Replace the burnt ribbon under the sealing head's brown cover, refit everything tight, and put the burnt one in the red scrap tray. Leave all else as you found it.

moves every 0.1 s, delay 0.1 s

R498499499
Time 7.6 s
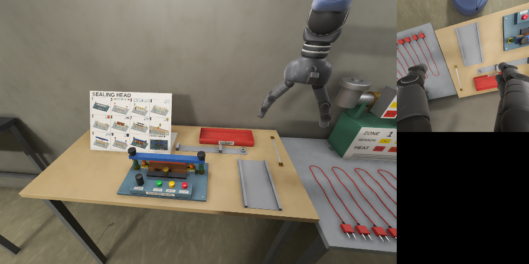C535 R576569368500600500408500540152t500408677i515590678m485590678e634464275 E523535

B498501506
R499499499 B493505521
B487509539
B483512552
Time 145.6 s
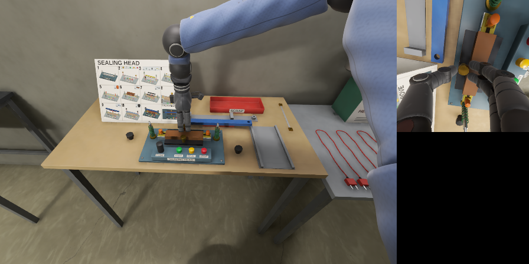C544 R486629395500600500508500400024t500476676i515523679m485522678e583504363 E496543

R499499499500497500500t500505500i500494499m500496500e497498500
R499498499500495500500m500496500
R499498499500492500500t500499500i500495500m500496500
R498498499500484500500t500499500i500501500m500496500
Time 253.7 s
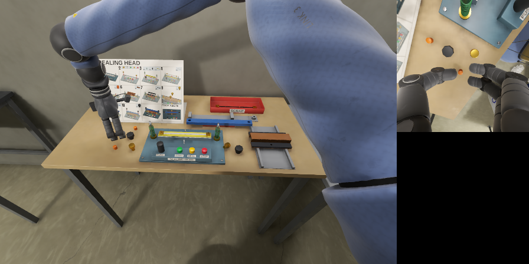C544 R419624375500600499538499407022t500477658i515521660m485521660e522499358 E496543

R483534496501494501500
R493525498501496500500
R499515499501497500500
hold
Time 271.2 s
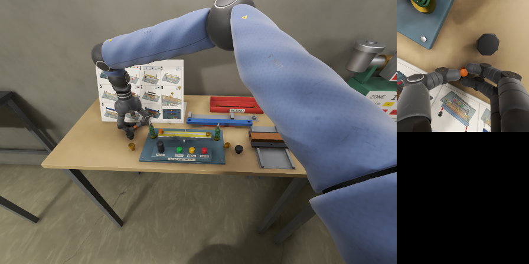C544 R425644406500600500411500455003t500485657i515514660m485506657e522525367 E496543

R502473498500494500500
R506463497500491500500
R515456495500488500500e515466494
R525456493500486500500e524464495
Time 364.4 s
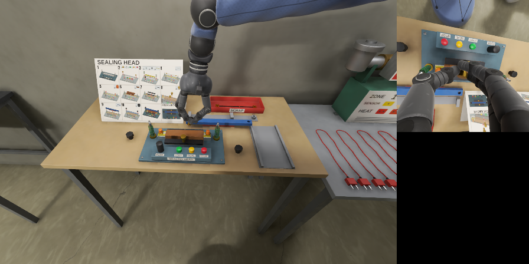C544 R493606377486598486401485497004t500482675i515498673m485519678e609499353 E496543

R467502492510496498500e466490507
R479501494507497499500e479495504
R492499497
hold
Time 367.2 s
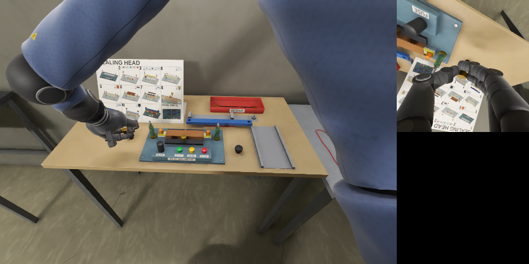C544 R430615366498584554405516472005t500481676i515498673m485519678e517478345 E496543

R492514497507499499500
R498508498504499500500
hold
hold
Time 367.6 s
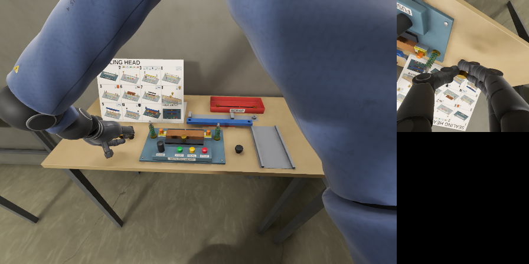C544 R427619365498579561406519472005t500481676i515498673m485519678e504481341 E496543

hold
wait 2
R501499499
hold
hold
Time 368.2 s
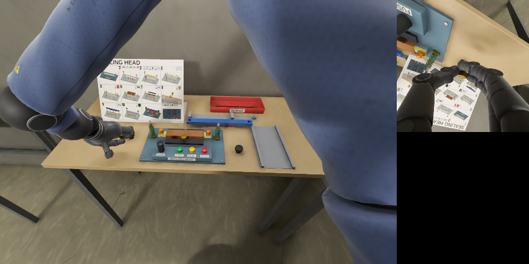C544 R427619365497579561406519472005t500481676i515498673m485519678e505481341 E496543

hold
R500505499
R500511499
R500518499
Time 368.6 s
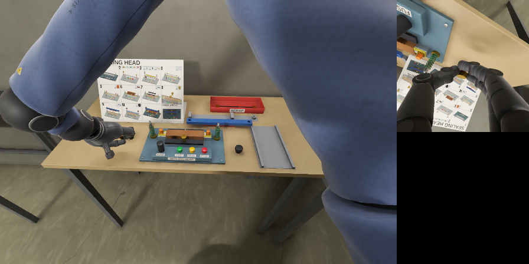C544 R427621365497579561406519472005t500481676i515498673m485519678e504481341 E496543

R500520499
R500522499
R500521499e490515504
R500519499
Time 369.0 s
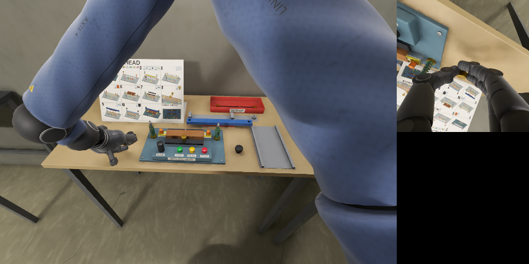C544 R427630365497579561406519472005t500481676i515498673m485519678e501487343 E496543

R500514498
R500507499
hold
R501499499
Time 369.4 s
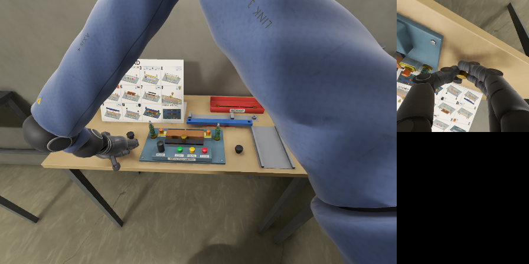C544 R427636365497579561406519472005t500481676i515498673m485519678e498491344 E496543

hold
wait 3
R500500499
R500502499
R500503499
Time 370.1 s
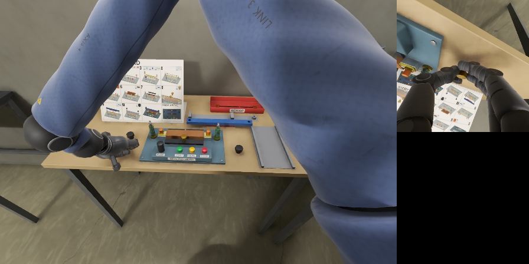C544 R427636365497579561406519472005t500481676i515498673m485519678e498492344 E496543

R500503499
R500503499
R500503499
R500498499
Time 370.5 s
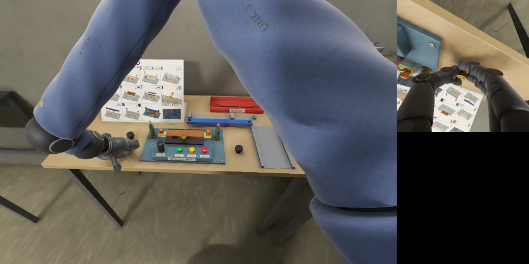C544 R427637365497579561406519472005t500481676i515498673m485519678e497493345 E496543

hold
R500499500
hold
hold
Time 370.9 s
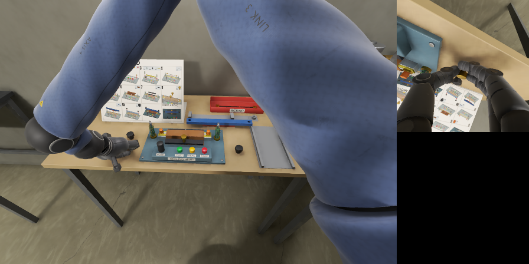C544 R427637365497579561406519472005t500481676i515498673m485518678e497493345 E496543

hold
Rt500505498m500491497
Rt500501500m500499500
Rt500499500i500502500m500501500
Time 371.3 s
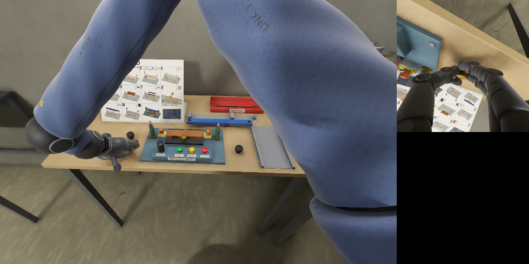C544 R427637365497579561406519472005t500481676i515498673m485519678e497493345 E496543

Rt500497500i500503500m500503500
Rt500496500i500505501m500503500
Rt500492499i500515502m500507499
Rt500491500i500523504m500507500
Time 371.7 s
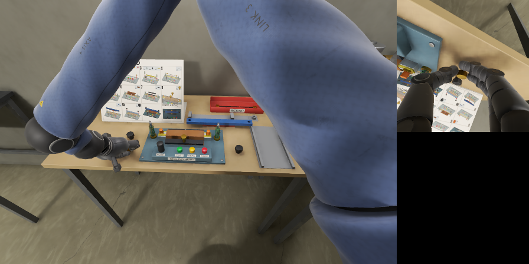C544 R427637365497579561406519472011t500478676i515501673m485522678e497493345 E496543

Rt500495500i500521503m500504499
Ri500518504m500502500
Ri500517504
Ri500517504
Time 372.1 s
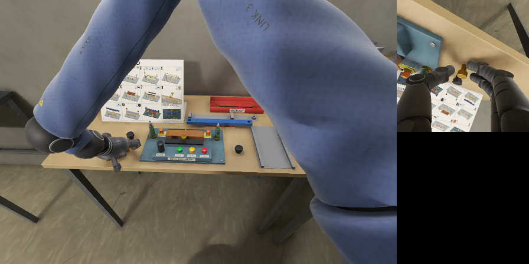C544 R427637365497579561406519472029t500471676i515517675m485527678e498493345 E496543

Ri500518504
Ri500519504
Ri500520505
Ri500520505
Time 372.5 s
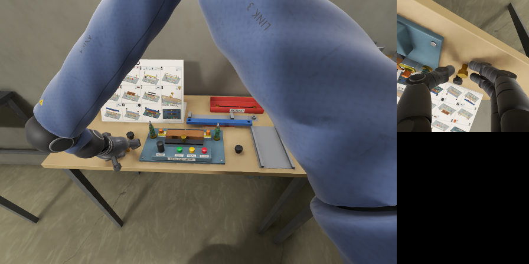C544 R427637365497579561406519472032t500471676i515522675m485528678e498492345 E496543

Ri500520505
Ri500521505
R498499499t500499500i500523505m500501500
R498493499i500524506
R499488499501499499500i500522505
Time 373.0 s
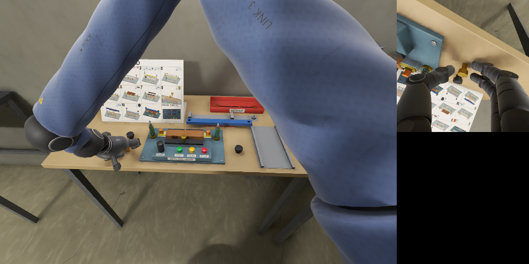C544 R427636365497579561406518471036t500470676i515530678m485528678e498492345 E496543

R500483499501496498500
R500482499502487495500i500496499
R501486499504476490500i500485497
R502492499504468487500i500483497e529501515
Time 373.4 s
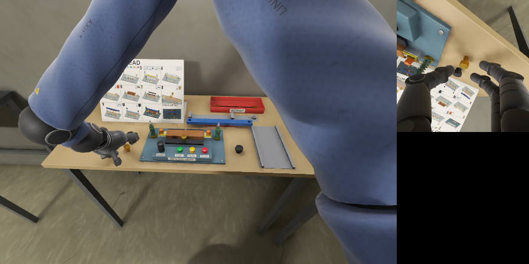C544 R427630365493578562412524460044t500470676i515543681m485528678e502487344 E496543

R501493501503464487500e543506523
R502495502502467488500
R502496500501480493500
hold
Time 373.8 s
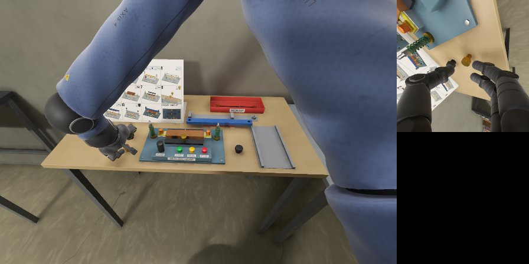C544 R427627365479578559445540427037t500470676i515530679m485529678e514486349 E496543

hold
hold
hold
R500498501500486495500e514490499
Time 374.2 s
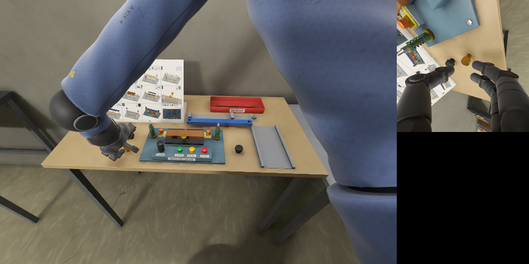C544 R427627365478578558446540426037t500470676i515529679m485529678e517486350 E496543

R500496503499473489500
R501494504498466487500e544493509
R500495505496466487500e544499511
R499496506495466486500e538499509
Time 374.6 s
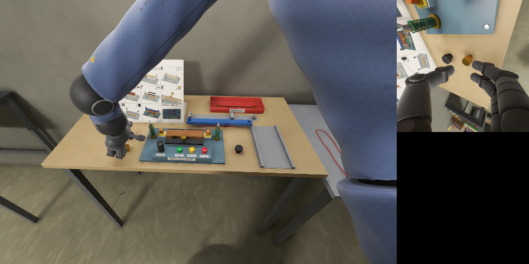C544 R427626367471583547484544412037t500470676i515529679m485529678e526483351 E496543

R498497506493464484500e526500506
R497498506491462482500e512499502
R496500506490462480500e493498497
R496502504490464480500e475498493
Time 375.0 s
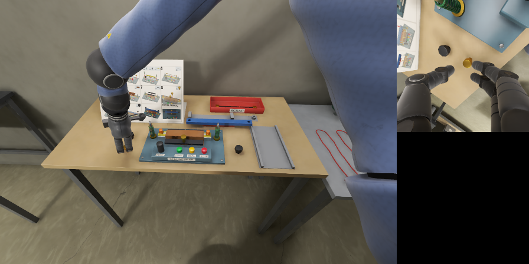C544 R426626369475594522540531414037t500470676i515529679m485529678e536481352 E496543

R497501502493477487500e477499494
R498500500497491495500
R500499499
R501499499500500500500
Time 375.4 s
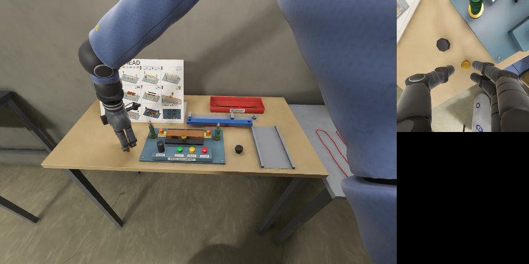C544 R426627369485599509566516427037t500470676i515529679m485529678e529480350 E496543

R500499499500499499500
R498501500497489492500
R497502500493480485500e460505490
R496501500494483487500
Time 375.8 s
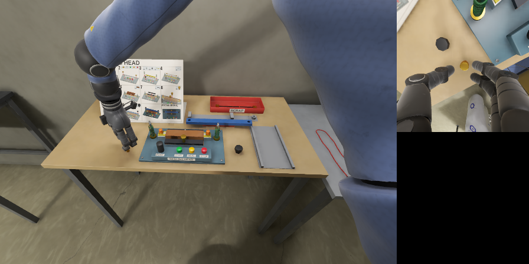C544 R426627369492600504574509434037t500470676i515529679m485529678e525480349 E496543

hold
R501499500
hold
hold
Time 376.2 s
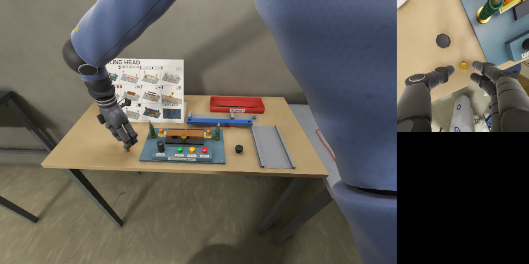C544 R426628370500600500581500442037t500470676i515529679m485529678e517480346 E496543

hold
hold
hold
R499496500500513500500
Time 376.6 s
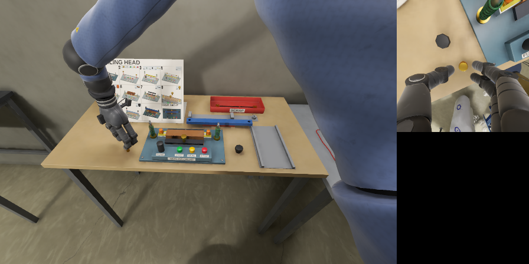C544 R426628369500600500581500442037t500470676i515529679m485529678e517480346 E496543

R499495501500527500500
R499498501500533500500
R499502500500531500500
R499502500500519499500
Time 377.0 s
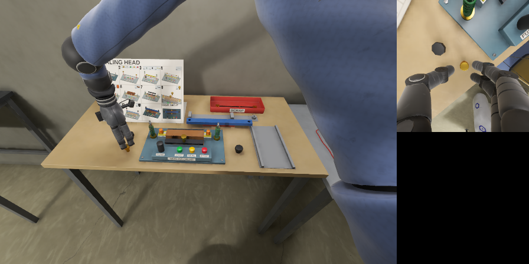C544 R425627370500600500555500417037t500470676i515529679m485529678e520484349 E496543

R499500499500507499500
hold
hold
hold
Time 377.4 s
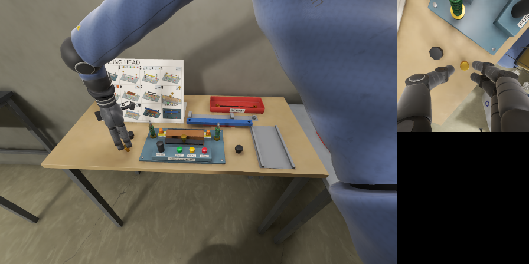C544 R425628370500600500545500411037t500470676i515529679m485529678e520486351 E496543

hold
R500502499
R500506498
R500511498
R500514498
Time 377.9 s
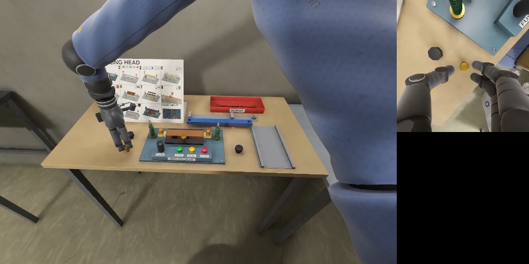C544 R425630370500600500545499411037t500470676i515529679m485529678e520487351 E496543

R500512498
R500508498
R500503499
hold
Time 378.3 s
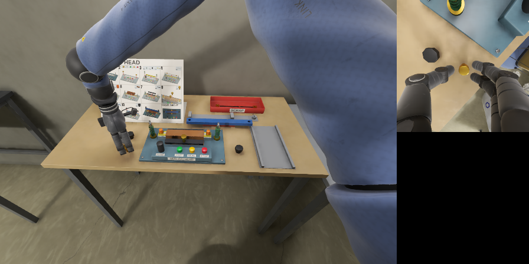C544 R426634369500600500545499411037t500470676i515529679m485529678e519490353 E496543

hold
Rt500503500i500495499m500496500
Rt500504500i500494499m500495500
Rt500504500i500494500
Rt500504500i500495500m500495500
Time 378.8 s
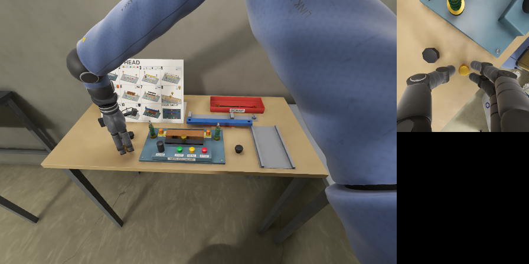C544 R426634370500600500545499411030t500473676i515525678m485525678e519491353 E496543

Rt500504500i500496500m500495500
Rt500504500i500495500m500495500
Rt500504500i500495500m500495500
Rt500504500i500495500m500495500
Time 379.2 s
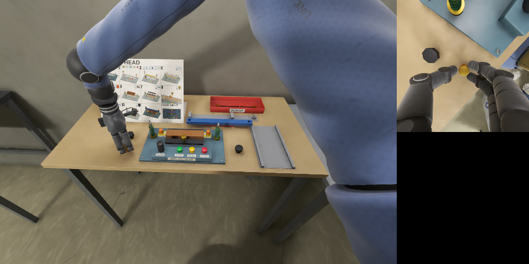C544 R426634370500600500545500411020t500477676i515520678m485520678e519491353 E496543

Rt500504500i500495500m500495500
Rt500499500i500499500m500499500
Rt500504498i500497498m500497498
Rt500509496i500494497m500494497
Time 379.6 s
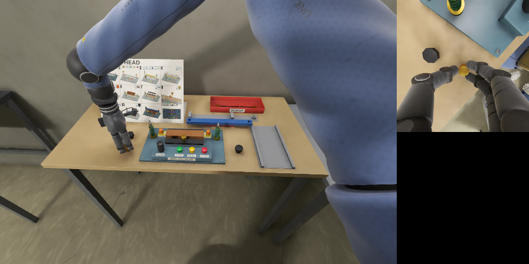C544 R426634370500600500545500411016t500478677i515517678m485517678e519491353 E496543

Rt500512496i500492497m500492497
hold
hold
R500493499500496500500i500492497m500492497
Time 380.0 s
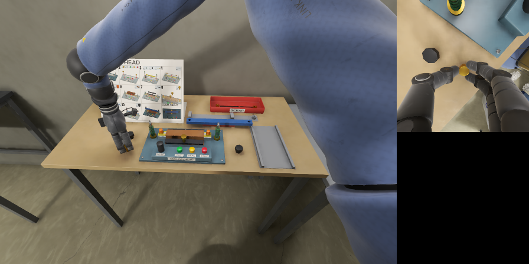C544 R426635370500600500545500411013t500481676i515517678m485516678e519491353 E496543

R501485500500490500500
R507472502500479500500
R516464505500470500500e513465483
R529464510500462501500e521460481
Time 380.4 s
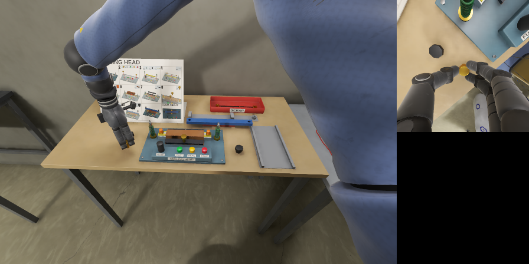C544 R428627370500600500563500423013t500481676i515517678m485516678e521485350 E496543

R540472514500457501500
R548480518500455500500
R550487519500454500500
R550491519500454500500e523477486
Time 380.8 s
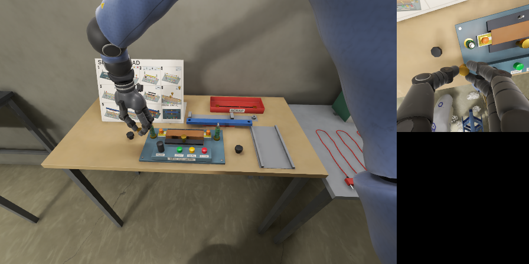C544 R445617377500600500596500474013t500481676i515517678m485516678e531470343 E496543

R551492519500453500500e520478485
R549492518500454499500e517480485
R548493518500456499500e516483487
R548497519500456500500e513487489
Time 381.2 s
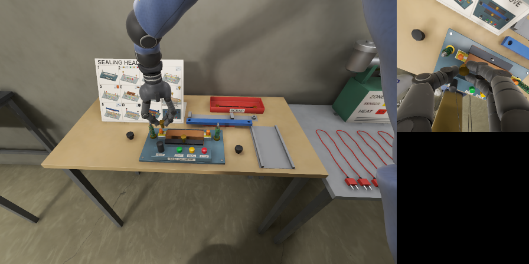C544 R466614385500600500592500540013t500481676i515517678m485516678e541459336 E496543

R548503519500456500500e512491493
R539513515500460500500e513504506
R527523510500465499500e516517519
R514525505500473499500e515523523
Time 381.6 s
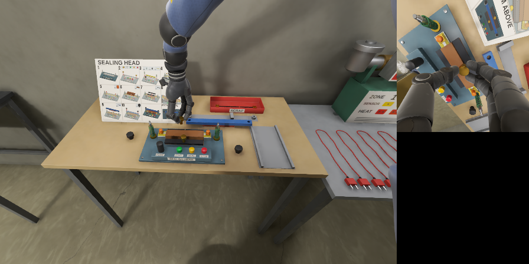C544 R484617393499600500553501585013t500481676i515517678m485516678e547455333 E496543

R505519501501482500500e512520519
R500508499501491500500e506512511
Re502506506
hold
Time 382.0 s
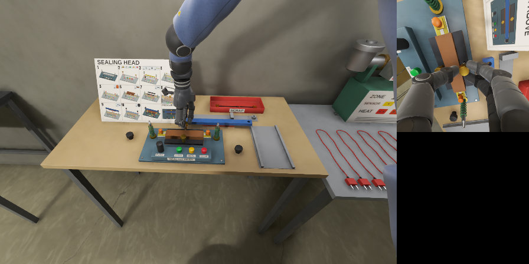C544 R487624393500600500532500595013t500481676i515517678m485516678e552462340 E496543

R499499499
hold
hold
hold
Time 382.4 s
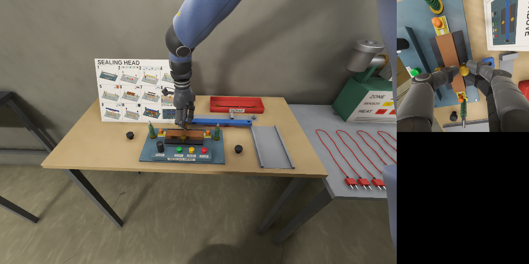C544 R487625394500600500532500595013t500481676i515517678m485516678e553463340 E496543

hold
hold
hold
R498498499
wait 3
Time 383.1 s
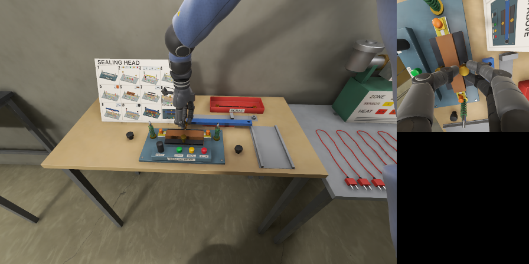C544 R486624394500600500532500595013t500481676i515517678m485516678e552463340 E496543

R499499499
R498500500e504508507
R498502500e507511510
R499504500e509513511
R499504499e508513511
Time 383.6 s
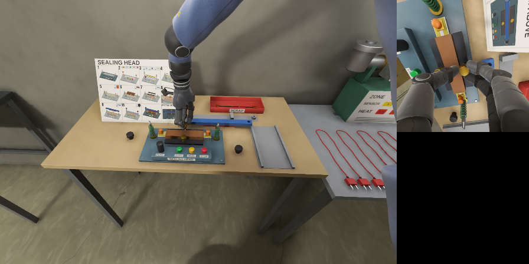C544 R486625394500600500533500595013t500481676i515517678m485516678e554464342 E496543

R499504499e508513511
R499504499e508513510
R499504498e508513510
R499503499e507513510
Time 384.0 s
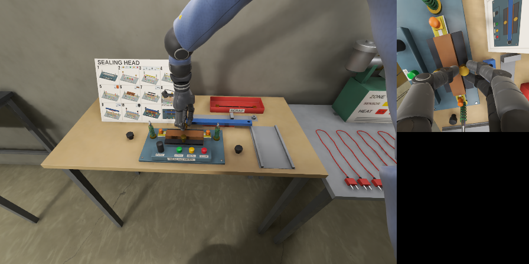C544 R486628394500600500533500595013t500481676i515517678m485516678e558468345 E496543

R499501499e507512509
R498501499e506511508
R499500499e503507505
R499499499e498502501
